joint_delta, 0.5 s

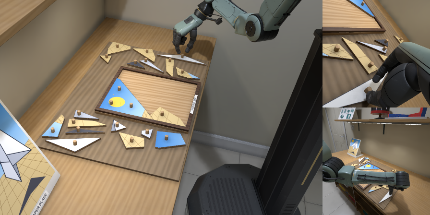R joints 71 17 74 37 -88 -87, 355 -414 59, 0 1 -100, 96 26 0, 10, tips 19 35 149, 20 77 150, 8 52 90, -14 48 79. Torso joints 789. Base. Camera 624 994 895, -11 -76 -64, -99 7 8

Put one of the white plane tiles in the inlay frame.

R498504460499532478490t500510500i502489500m500500500r500500500 B500500500
